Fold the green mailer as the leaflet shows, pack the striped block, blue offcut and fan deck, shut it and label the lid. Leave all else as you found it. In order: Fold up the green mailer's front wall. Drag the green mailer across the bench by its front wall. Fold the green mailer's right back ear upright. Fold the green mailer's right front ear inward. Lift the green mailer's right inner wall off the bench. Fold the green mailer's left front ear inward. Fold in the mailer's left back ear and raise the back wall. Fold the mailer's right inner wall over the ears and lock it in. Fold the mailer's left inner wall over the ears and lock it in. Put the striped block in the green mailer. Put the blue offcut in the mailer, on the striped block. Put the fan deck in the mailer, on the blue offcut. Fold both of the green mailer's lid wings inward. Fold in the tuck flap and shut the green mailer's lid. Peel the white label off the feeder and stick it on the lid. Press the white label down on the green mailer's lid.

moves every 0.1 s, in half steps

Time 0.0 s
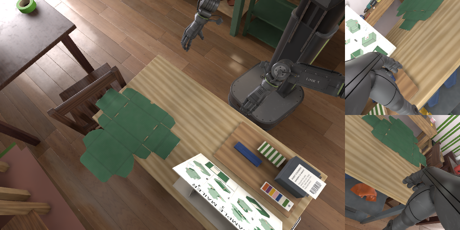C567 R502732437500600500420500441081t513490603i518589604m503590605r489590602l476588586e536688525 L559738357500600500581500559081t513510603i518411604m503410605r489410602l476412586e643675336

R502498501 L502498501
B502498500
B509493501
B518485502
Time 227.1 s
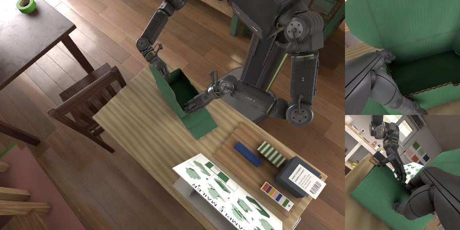C567 R466757408537576447544435438003t513530604i513553605m505538553r492536547l481535543e481718499 L499758375464587534577507563081t519509603i518390590m505388590r488389589l474395571e600722338

R502518499501500498500t504525489 Lt493499500
R502518499504500501500 Lt497499500
R504520499507498504500t504523490 Lt505499500
R505520497509498505500t503524489 Lt504499500
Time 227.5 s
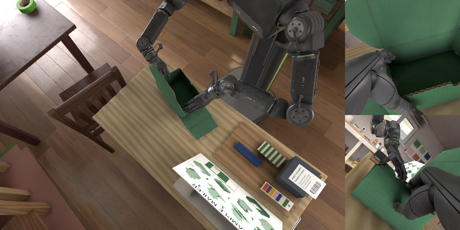C567 R466757408535578448545438436002t513531603i513554605m505538553r492536547l481535543e481717499 L499758375464587535578507563081t515508603i518390590m505388590r488389589l474395571e599722338

R505520497511498505500
R505520497511500505500
R505520497512500507500 Lt499500500
R505520497514500508500
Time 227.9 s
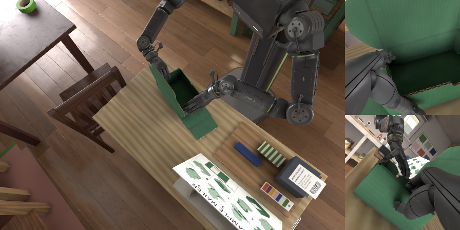C567 R466758408531583454548444432000t513533603i514553605m505538553r492536547l481535543e480716500 L499758375464587535578507563081t517508603i518390590m505388590r488389589l474395571e600722338

R505520497516498509500
R505522497520498511500
R505524497524498513500i504475489
R507526498527500515500
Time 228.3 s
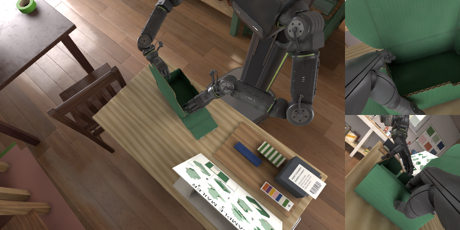C567 R466757408525589461551454427000t514534603i513553605m505537551r492536547l481535543e478713501 L499758375464587535578507563081t516509603i518390590m505388590r488389589l474395571e599722338

R507528498529500516500e484476491 Lt510501500
R507530498531500517500 Lt511502500
R505532497533498517500 Lt510502499
R505536497536498520500 Lt498501500
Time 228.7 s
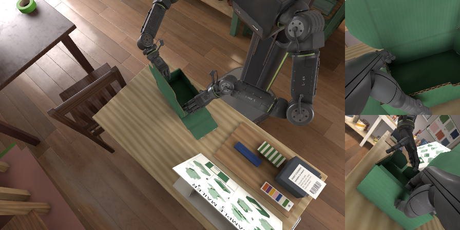C567 R466757408516595474554469422000t514536602i513553605m505537549r492536547l481535543e475708500 L499758375464587535578507563081t527510603i518390590m505388590r487389589l474395571e599722338

R505538497536500520500 Lt494501500
R504538499529500516500 Lt493500500
Lt496500500
hold
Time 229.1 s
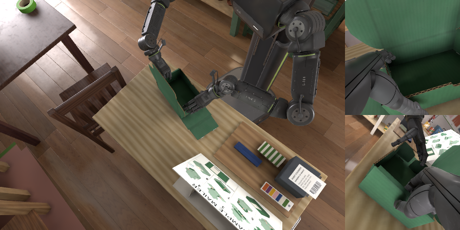C567 R466757407506599487557486419000t514534603i513551605m505537548r492536547l481535543e472704498 L499758375464587535578507563081t520511603i518390590m505388590r488389589l474395571e600722338

hold
hold
R502528501t503527485i506470484
R504520499t504528483i507469482
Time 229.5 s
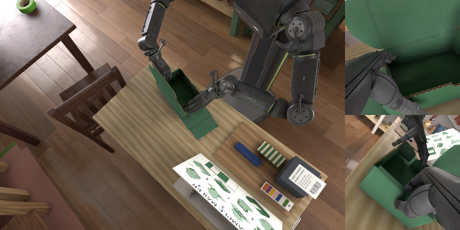C567 R466757407506599488557487419000t513534603i513551605m505538549r492536547l481535543e472704498 L499758375464587535577507563081t519511603i518390590m505388590r488389589l474395571e600722338

R505514497504498499500t504529483
R507510498
Lt498500500
R505510497 Lt496501500m494500500r506502501
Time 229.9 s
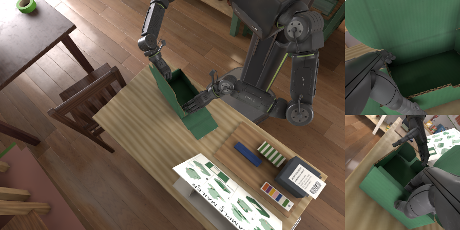C567 R467757407507599489557487419000t513534603i513549604m505538551r492536547l481535543e472703497 L499758375464587534577507563081t518511603i518390590m505389591r488390589l474395571e600722338

Lt495500500
Lt496498500
R504512499504500501500 Lt497498500
R505514497
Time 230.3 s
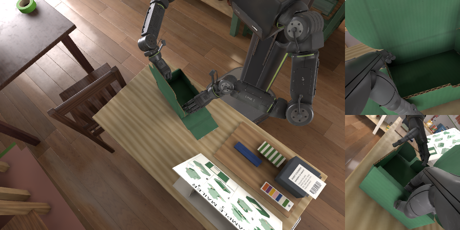C567 R467757407507599490557488419000t513534603i513549604m505538551r492536547l481535543e472703497 L499758375464587535577507563081t514510603i518390590m505388590r487389589l474395571e600722338

R505518497506500502500 Lt504499500m494501500
R505520497507500504500 Lt506500500
R504522499 Lt504500500
hold
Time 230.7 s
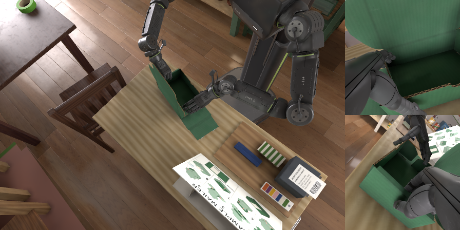C567 R467757407505600492557490419000t514534603i513549604m505538551r492536547l481535543e472703496 L499758375464587535577507563081t518511603i518390590m505388590r487389589l474395571e600722338

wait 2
R504524499502500499500t504528484i506473485
R507528498501500498500t503525487i505476488
R507530498t502523488i504478489
R506532500501500498500t502522490i504480491
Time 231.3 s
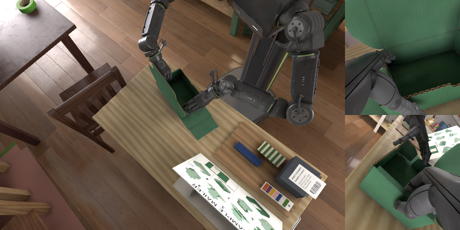C567 R467757407505599491557489419000t514533603i514548604m505538550r492536547l481535543e472703496 L499758375464587535577507563081t518511603i518390590m505388590r487389589l474395571e600722338

R504532499t502521490i503481491
R504534499t502520491i503482492
Ri503483493
Rt501519492 Lt505500500
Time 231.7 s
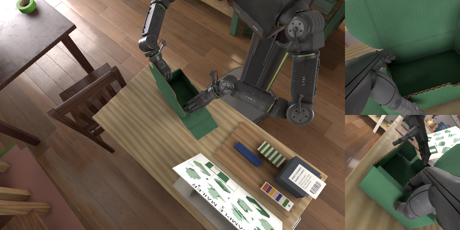C567 R467757407505599490557489419000t514532603i514548604m505538550r492536547l481535543e472703496 L499758375464587535578507563081t518511603i518390590m505388590r487389588l474395571e599722338

Ri503484493
hold
Ri503485493 Lt501500500
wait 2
R504528501
R504522501
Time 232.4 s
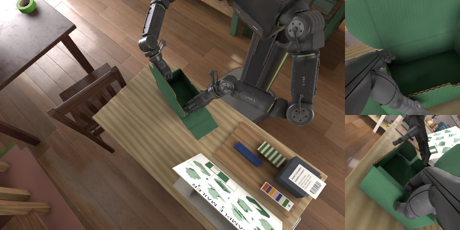C567 R467758407505599490557489419000t514531603i515547604m505538549r492536547l481535543e472703496 L499758375464587535578507563081t523511603i518390590m505388590r487389588l474395571e599722338

R504516501 L498500499
R506510502 L499498498
L497496497
R506510500 L497494497t499500500r506502501
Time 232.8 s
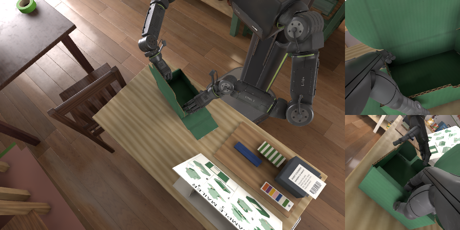C567 R467757407506599491557489419000t514531603i515548604m505538551r492536547l481535543e472703497 L499758375464587535577507563081t523511602i518390590m505389590r487390589l474395571e599722338

Lt496500500
L498496499
hold
Lt502499501r507501500
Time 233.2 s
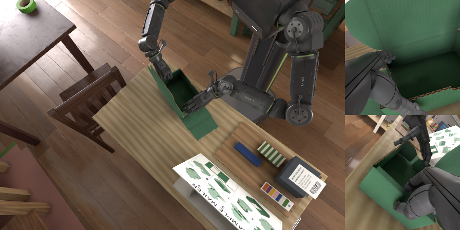C567 R467757407506599491557489418000t514531603i515548604m505538551r492536547l481535543e472703497 L498757375465587535577506563081t519512602i518390590m504389590r487390589l474395571e599721338

Lt506499501
Lt509499500
hold
Lt488499500
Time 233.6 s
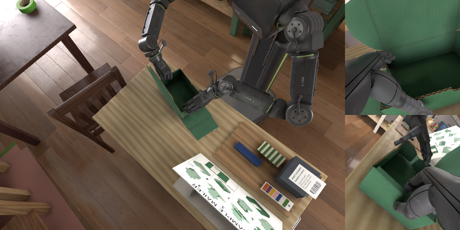C567 R467757407506599491557489418000t514531603i515548604m505538551r492536547l481535543e472703497 L498757375465587535577506563081t527512602i518390590m504388590r487390589l474395571e599721338

L504498501t480499500
Lt483499500
Lt498499500
Lt508498501m494501500
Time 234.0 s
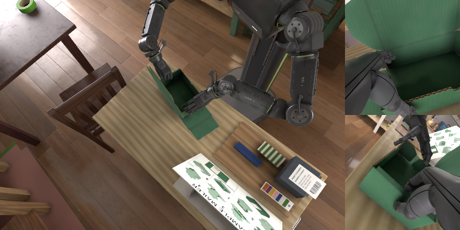C567 R467757406506599491557489418000t514531603i515548604m505538551r492536547l481535543e472703497 L498757375465587535577506563081t511512602i518390590m504388590r487390589l474395571e599721338

Lt510498501r506502501
hold
hold
R504516501500500500500t501517493i501486494
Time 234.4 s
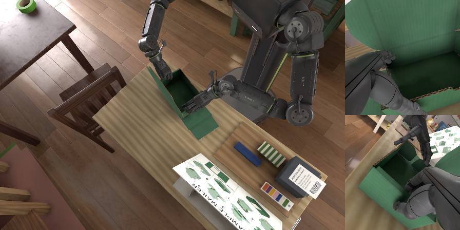C567 R467757406506599491557489418000t514531603i515548604m505538551r492536547l481535543e472703497 L498757375465587535578506563081t519511603i518390590m504389590r486390589l474395571e599721338

R504520501499498498500t501516494i501488495
R504524501t501515495
R504528501i501489496
R504530501t501515495
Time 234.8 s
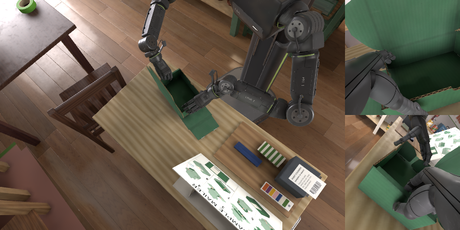C567 R467758406507599490557488419000t513530604i514547604m505539551r492536547l481535543e472704496 L499757375465587535578506563081t520511603i518390590m504388590r486390589l474395571e599721338

R504530501502500501500i501490496
R503532503 Lt499499500
R503532503504500501500t501515495 Lt496500500
Lt494501500
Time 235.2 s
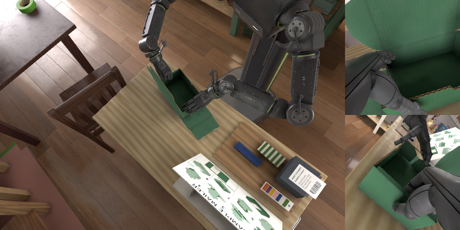C567 R467758406506599490557488419000t514529604i514546603m505538550r492536547l481535543e472704496 L499757375465587535578506563081t519511603i518390590m504389590r486390589l474395571e599721338

hold
Ri502492497
hold
hold
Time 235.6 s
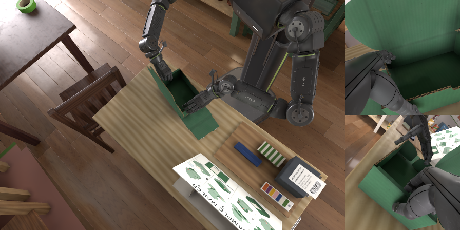C567 R467758406505599490558489419000t514529604i515546603m505538550r492536547l481535543e472704496 L499757375465587535577506563081t514512603i518390590m504389591r486390589l474395571e599721338

hold
R503526505t501519493i501488495 L498496499m498500500r505501501
R503524505t503529486i503479489m500499504r500500501l501499501 L498492499m499500500r502500500l500500499
R503522505t504534481i505474484m500499503 L498490499m499500500r500499499
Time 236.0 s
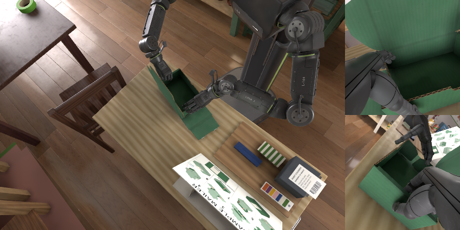C567 R467758406505599490558489419000t514530604i514546603m505538550r492536547l482535543e472704496 L499756375465587535577506563081t514512603i518390590m504389591r486391589l474396571e599721338

R503520503t504534481 L499486502t500502500m499500500l499499498
R503520503m500500503r500500499l500501500 L499470502t500503499l499497496
L502454501t500503498l499497496
L503448497t500507496
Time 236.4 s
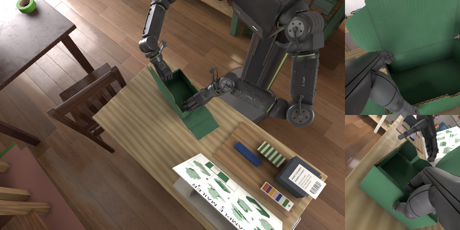C567 R467758406506599491558489419000t514530604i514546603m505538550r492536547l482535543e472704496 L499751375464587535577506563081t514515601i518390590m503389591r486389588l474395570e598720337

L506452493t500512492r502500500l500499499
L508460486t498515489r503500500
L511468480t499511491
L510478486t499506494
